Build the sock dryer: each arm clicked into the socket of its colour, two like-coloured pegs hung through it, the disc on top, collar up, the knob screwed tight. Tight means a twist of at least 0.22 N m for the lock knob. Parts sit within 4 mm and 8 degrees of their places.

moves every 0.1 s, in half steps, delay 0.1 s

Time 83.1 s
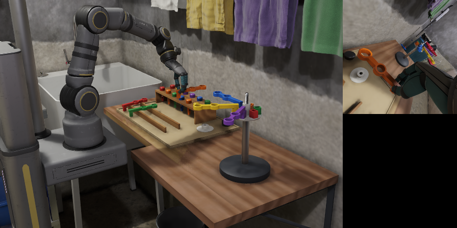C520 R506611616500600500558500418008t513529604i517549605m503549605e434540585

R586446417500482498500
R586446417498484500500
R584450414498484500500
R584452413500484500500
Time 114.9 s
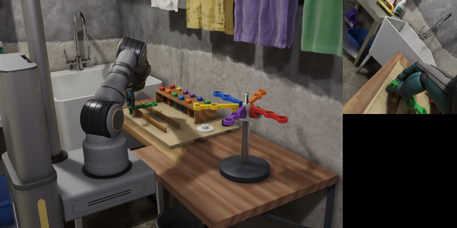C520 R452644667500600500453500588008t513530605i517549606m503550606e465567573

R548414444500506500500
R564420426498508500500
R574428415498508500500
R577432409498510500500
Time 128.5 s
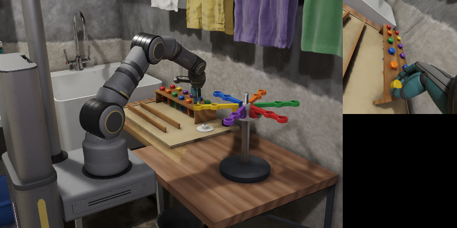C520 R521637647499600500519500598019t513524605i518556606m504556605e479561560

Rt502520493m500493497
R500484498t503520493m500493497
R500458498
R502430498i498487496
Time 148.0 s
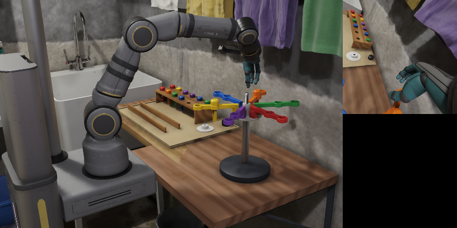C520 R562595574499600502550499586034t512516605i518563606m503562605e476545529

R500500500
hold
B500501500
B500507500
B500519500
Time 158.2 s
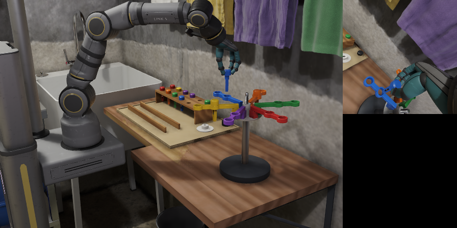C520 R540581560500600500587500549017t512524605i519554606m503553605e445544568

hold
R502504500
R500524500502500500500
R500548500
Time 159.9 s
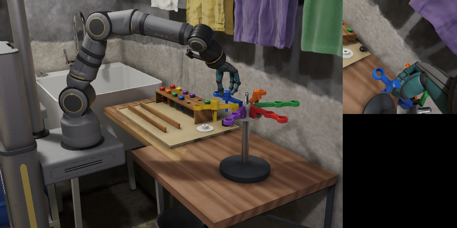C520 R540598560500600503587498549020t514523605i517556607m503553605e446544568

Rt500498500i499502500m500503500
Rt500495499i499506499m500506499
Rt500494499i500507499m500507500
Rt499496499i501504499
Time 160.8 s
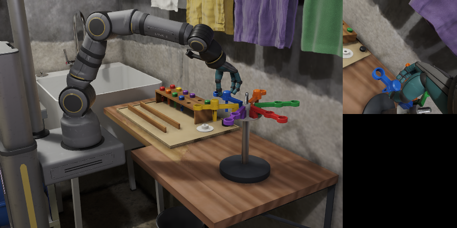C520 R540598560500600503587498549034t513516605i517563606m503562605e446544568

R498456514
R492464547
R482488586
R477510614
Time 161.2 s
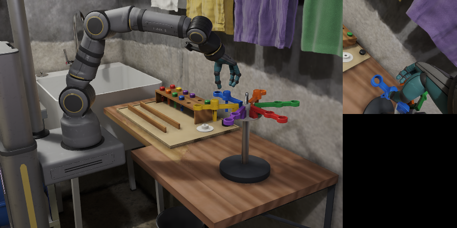C520 R539592564500600503587498549034t513516605i517562606m503562605e444543569

R475518624
R475522626
R473524626498500500500
R473524626
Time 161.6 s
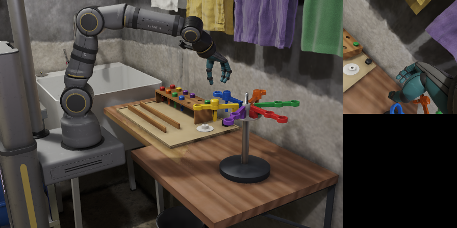C520 R535596586500600503587498549034t513516605i517562606m503562605e437540573

R473524626
R475524624
R475526626
R475528626
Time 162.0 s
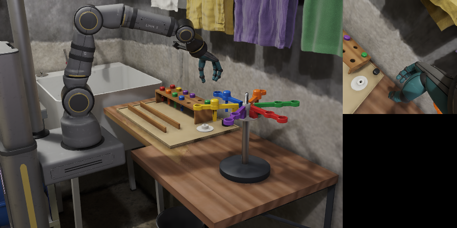C520 R530600608500600502587499549034t513516605i517562606m503562605e433539576

R473530624500500500500
R473530624
R475530622
R475532624500500500500
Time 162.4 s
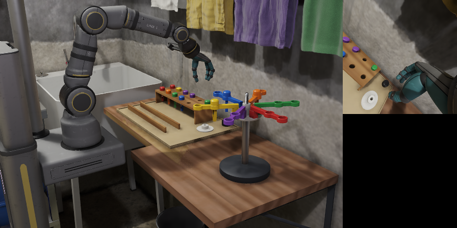C520 R525605630500600501587499549034t513516605i517562606m503562605e435540580

R475534622
R474536622
R474536622500500500500
R474536622e514532575
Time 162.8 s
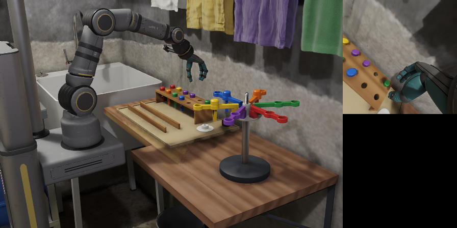C520 R520611652500600501587500549034t513516605i517562606m503562605e439543589

R476536620
R474538620500500500500
R476538620
R476542616500500500500
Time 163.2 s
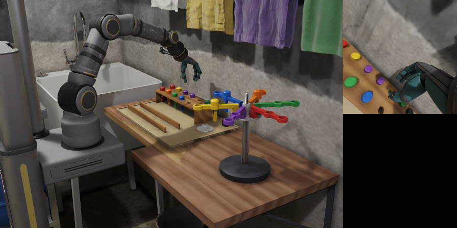C520 R516618674500600500587500549034t513516605i517562606m503562605e441549602

R477546608
R484554576
R490558545
R496544516
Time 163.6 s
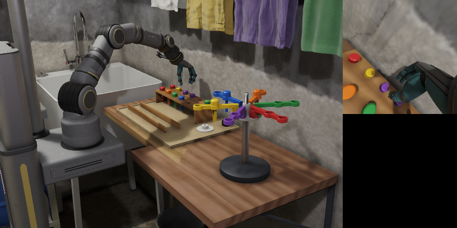C520 R512627691500600500587501549034t513516605i517562606m503562605e443560615

R499522504
R500506498500500500500
hold
R502498498
hold
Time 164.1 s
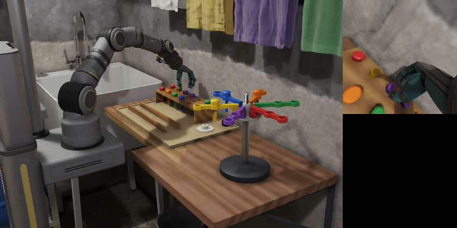C520 R512631693500600500587500549034t513516605i517562606m503562605e444563618

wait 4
R501498496
hold
hold
hold
R500510498
R500520498
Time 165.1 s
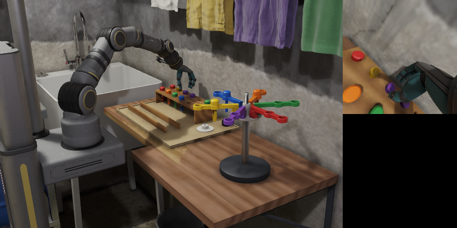C520 R512631692500600500587500549034t513516605i517562606m503562605e444563617

R500530498
R500530498
R500522498
hold
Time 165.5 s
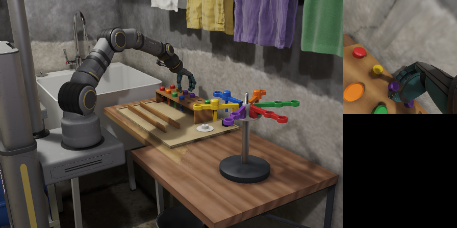C520 R512636692500600500587500549034t513516605i517562606m503562605e444564619

hold
hold
Rt500503500i500496500m500497500
Rt500506500i500493500m500495500
Rm500495500
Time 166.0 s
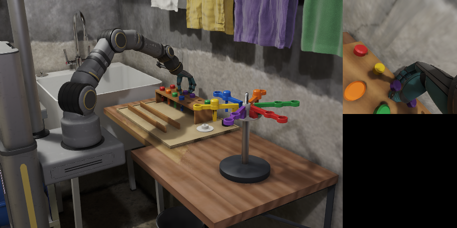C520 R512637692500600500587500549033t513516605i517561606m503562605e444564619

Rt500505500i500493500m500495500
Rt500505500i500493500m500494500
Rt500500499i500498500m500494500
Ri500499499m500494500
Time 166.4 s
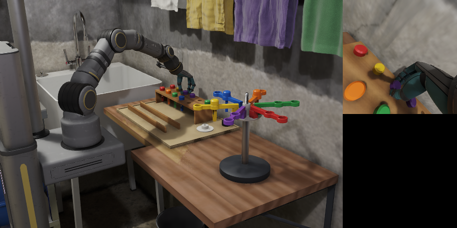C520 R512637692500600500587500549021t513521605i518555606m503555606e444564619

Rm500494500
Rt501509499i500491498m501499499
Rt501517497i500487497m501498498
R500494500t501518496m501497498
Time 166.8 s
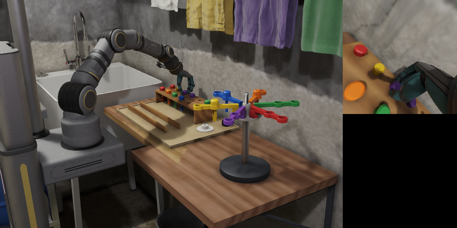C520 R512637692500600500587500549020t513520604i518553606m503551606e444564619

R500470500m500496498
R502442498i498488496m500495498
R502414498
R505400491
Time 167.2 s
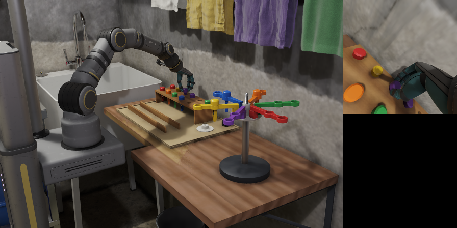C520 R512633692500600500587500549018t513522605i518552606m504552605e444563618

R517408462500502500500
R534424428500506500500
R548444399500508500500
R554454386500510500500
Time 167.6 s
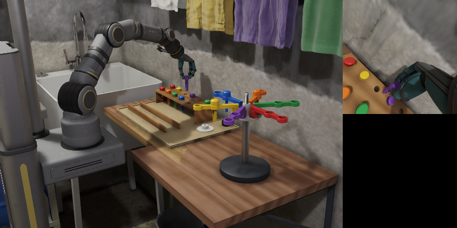C520 R514617687500600500588500548018t513522605i517553606m503551605e443557612

R556460380500510500500
R556460380500512500500t502517495i500487496
R557462378500512500500t502518494i500487495
R556462380498512500500
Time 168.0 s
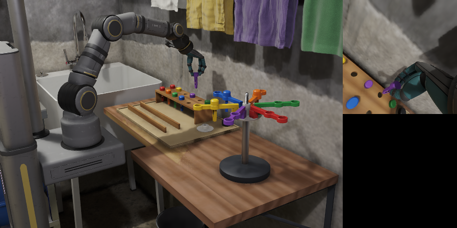C520 R524609667500600500591500542018t513522605i518552606m503551605e443550601

R555462378498510500500t502519494i499486495m500494497
R553460378500510500500
R551460378500510500500
R547460377500512500500t503521494i498485495
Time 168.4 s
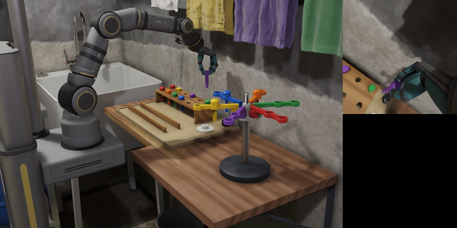C520 R534602645500600500593500536017t513522604i519552606m503551605e444546593

R541462376498512502500
R537460374500512502500t503522493i498485494m501494497
R534460371500512500500i499484494
R530460371500512500500
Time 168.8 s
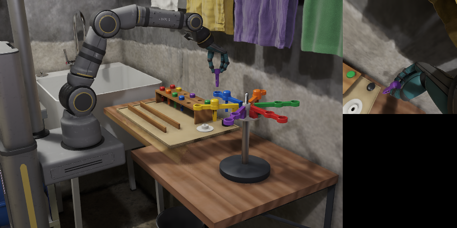C520 R541596623500600500596500530017t513522605i518552606m503551605e444544586

R524460370498512500500
R520460369498510500500
R513460371500510500500
R509460370500510500500
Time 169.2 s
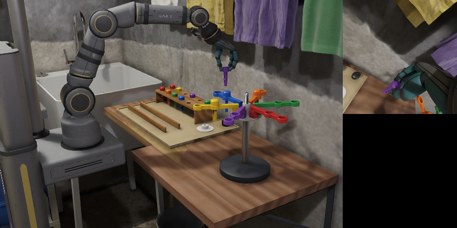C520 R546588600500600500597500523017t513522605i520552606m504551605e444543580

R504460369500512500500
R500460369500512500500
R493462370500512500500
R492462368500512500500
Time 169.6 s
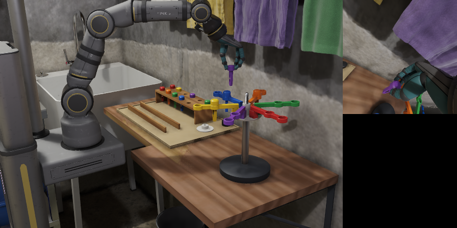C520 R547581577500600500599500516017t513522605i520552606m504551605e444543575

R489462369500510500500
R487462369498510500500
R485462369498510502500
R485462371500512500500
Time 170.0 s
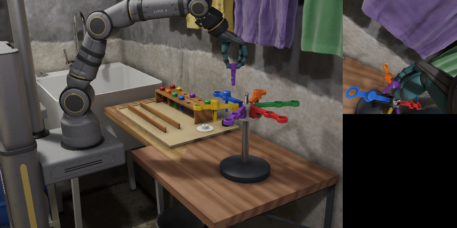C520 R545575554500600500600500510017t513522605i520552606m504551605e446544569

R487462371500512500500
R487466373500510500500
R487484385500510500500
R489508404500508500500
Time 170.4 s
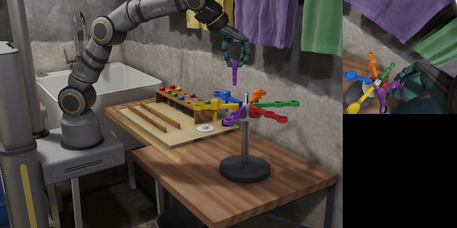C520 R543568531500600500600500503017t513522605i520552606m504551605e452548561

R494536441
R498556471
R501566494
R500564502
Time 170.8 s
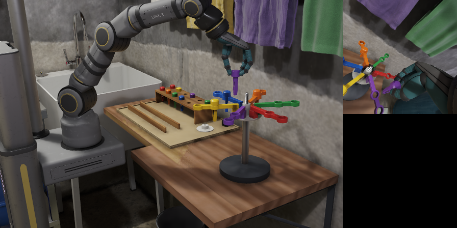C520 R541572518500600500600500499017t513522605i520552606m504551605e453550556

R500544502t504522493
R502522502
R502506502
hold
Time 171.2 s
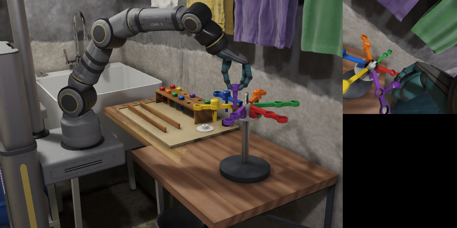C520 R541581518500600500600500499017t514522605i520552606m504551605e451548558

Rt502516496i497487496m500496499
hold
Rt502516495i498487495
Ri499487495
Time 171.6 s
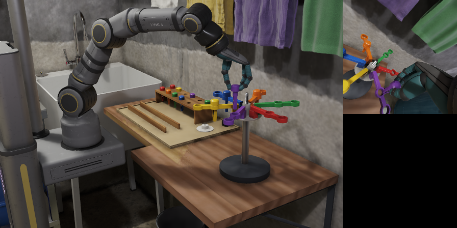C520 R541581518500600500600500499018t514522605i518553606m504551605e451548558

R502500502
hold
hold
hold
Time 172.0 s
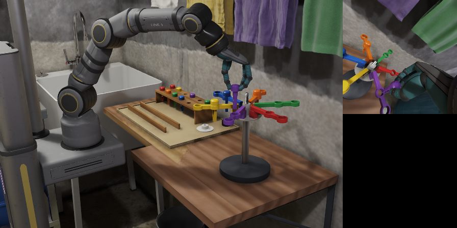C520 R541581518500600500600500499018t515522605i517553606m504551605e451548558

R498520502503500496500
R496544501505500495500t500516496
R496564501
R498570500
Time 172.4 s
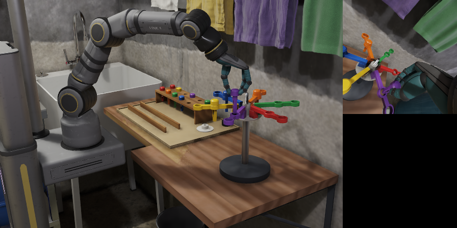C520 R541586518502600502600498499018t514522605i517553606m504551605e450547559

R500564500
R500550500
R500530502
hold
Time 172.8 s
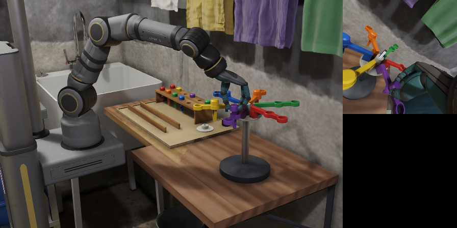C520 R541596518503600502600497499018t514522605i517552606m504551605e449547559

hold
hold
Rt500512497i500491497m500497499
Rt500504499i500497499m500499500
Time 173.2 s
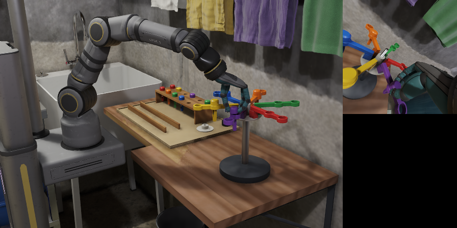C520 R541597518503600502600497499018t514522605i517552606m504551605e449547559

Rt500499500i500501500m500501500
Rt500499500m500501500
Rt500498500i499501500m500502500
R502498500t500498500i500502500m500502500
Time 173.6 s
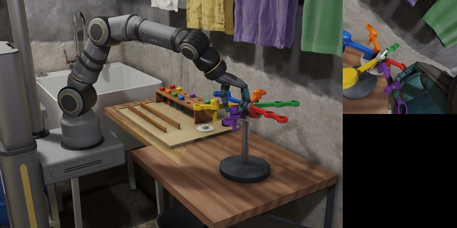C520 R540597518503600502600497499021t513520605i518554606m503553606e449547559

Rt500495499i500507499m500507499
Rt500494500i500509499m500509500
Rt500497500i500506500m500507500
Rt500501500i500502500
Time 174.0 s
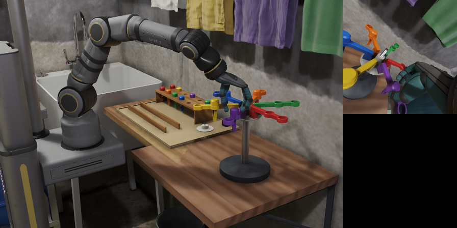C520 R541597518503600502600497499034t513515605i518562605m503560605e449547559

Rt500502500
hold
R500494502
R499474504
R498452514
R497454550
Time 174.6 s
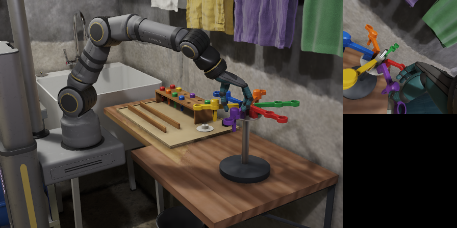C520 R541596518502600502600498499034t513516605i518562605m503562605e449547559

R496470592
R494488620
R493496630
R494500632
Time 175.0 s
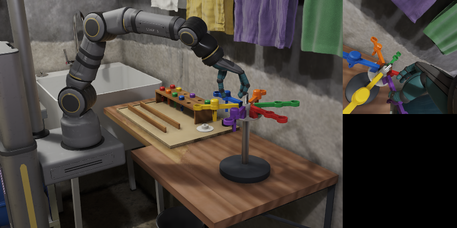C520 R540590531503600502600497499034t513516605i518562605m503562605e443543565

R494500632
R492500632
R492500632498500502500
R490504632
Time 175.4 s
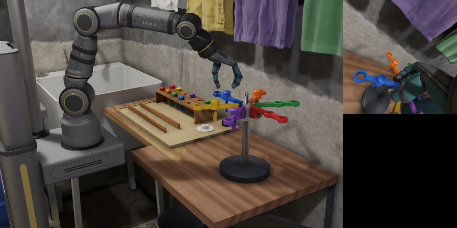C520 R538590555503600502600497499034t513516605i518562605m503562605e435540570

R488506632
R484512631
R483514629
R481520629
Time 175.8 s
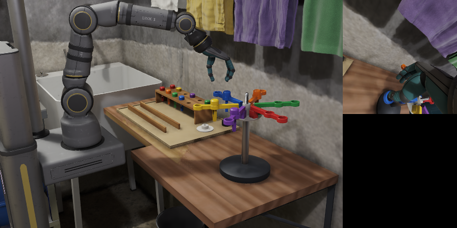C520 R536591578502600501600498499034t513516605i518562605m503562605e431539574

R477524628
R475526626
R471530623500500502500
R469534623
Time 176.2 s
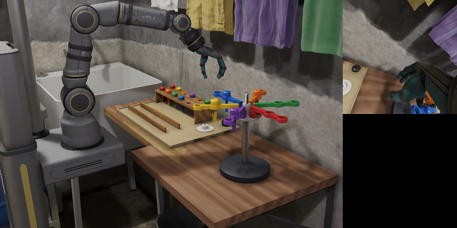C520 R531596604502600501600498499034t513516605i518562605m503562605e431539577

R466538620
R464542618
R462544616
R460546616
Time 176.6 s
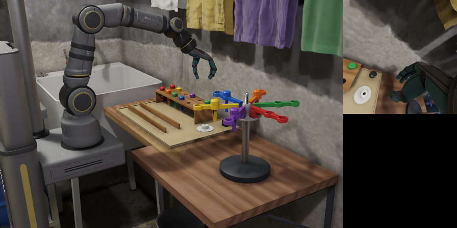C520 R526602622501600500600499499034t513516605i518562605m503562605e433540581

R458550613
R456552613500500502500
R456550613
R457550611
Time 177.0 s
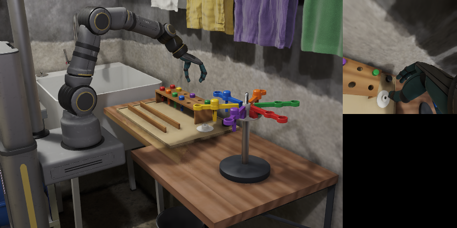C520 R518610643501600500600499499034t513516605i518562605m503562605e436542589

R457552611
R459554608
R462558600
R472564571
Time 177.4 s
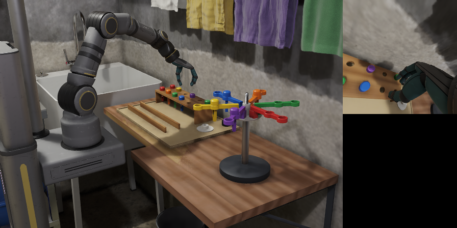C520 R510619663500600500600500499034t513516605i518562605m503562605e440548600

R484564540
R494546515
hold
hold
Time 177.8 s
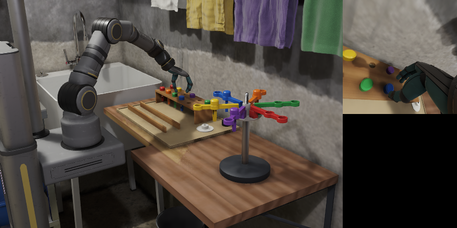C520 R507630673500600500600500499034t513516605i518562605m503562605e442554608

hold
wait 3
R503498496
hold
hold
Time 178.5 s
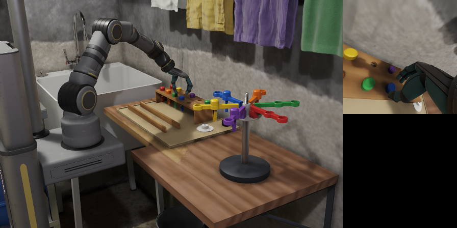C520 R507631673500600500600500499034t513516605i518562605m503562605e442554608

hold
R500512498500500502500
R500524498
R500532498
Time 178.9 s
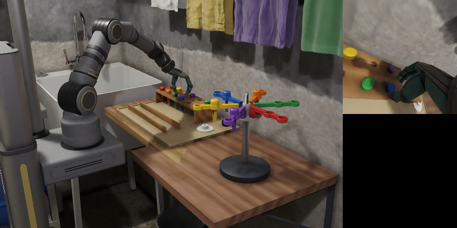C520 R507632672500600500600500499034t513516605i518562605m503562605e442554608

R500530500
R500522500
hold
hold
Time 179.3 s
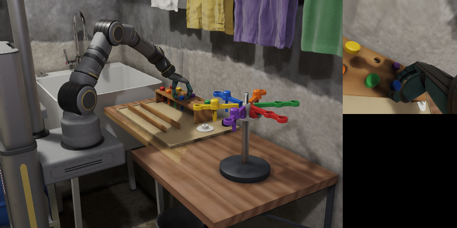C520 R506637673499600500600501499034t513516605i518562605m503562605e443555610

hold
Rt499503500i500497500m500497500
Rt499505500i500494500m500495500
Rt500505500m500495500
Rt500505500i500494500m500495500
Rt500505500i500494500m500495500
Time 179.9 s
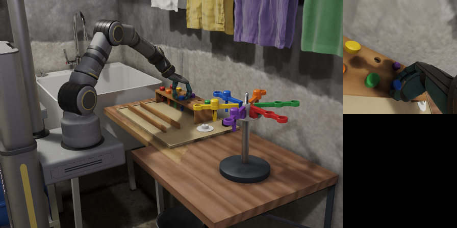C520 R506637673500600500600500499025t513520605i518558606m503558605e443556610

Rt500500499i500498500m500495500
Rt500499500m500495500
Rt500502499i500497499m500499499
Rt501511498i500492498m500499499
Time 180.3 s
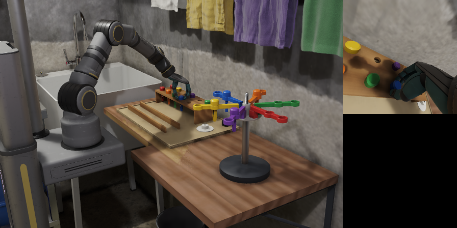C520 R506637673500600500600500499021t513520605i518555606m503553606e443556610

Rt501518495i500489497m500497498
R502494498
R502470498m501496498
R502440498t502515496i499489496m501495498
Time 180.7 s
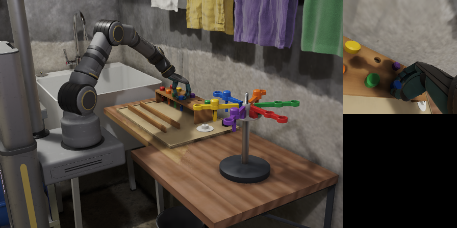C520 R506637673500600500600500499018t512523604i518554606m503553605e443556610

R500412498
R501400492
R511406461t503516495
R520418426t503517495i499489496
